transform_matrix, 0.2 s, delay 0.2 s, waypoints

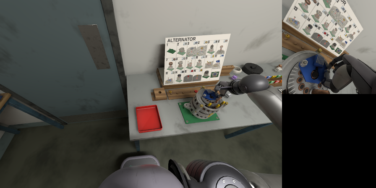R 400 -444 166, -5 2 -100, 90 -42 -6, 3, tips 14 27 90, 16 49 91, 6 36 56, -8 34 50. Base. Head -6 54. Camera 122 -10 615, 58 -6 -81, -10 -100 0
matrix: 0.423 0.904 -0.054 0.400 0.906 -0.423 0.018 -0.444 -0.006 -0.056 -0.998 0.166; gripper: 0.003; thumb: 0.014 0.027 0.090; index: 0.016 0.049 0.091; middle: 0.006 0.036 0.056; ring: -0.008 0.034 0.050
base: 0.000 0.000 0.000
head: -0.098 0.949

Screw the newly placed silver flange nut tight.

matrix: 0.784 0.620 -0.034 0.400 0.621 -0.783 0.036 -0.443 -0.004 -0.049 -0.999 0.165; gripper: 0.000; thumb: 0.014 0.030 0.089; index: 0.017 0.045 0.090; middle: 0.006 0.036 0.054; ring: -0.008 0.034 0.049
base: 0.000 -0.001 0.000
head: -0.082 0.937
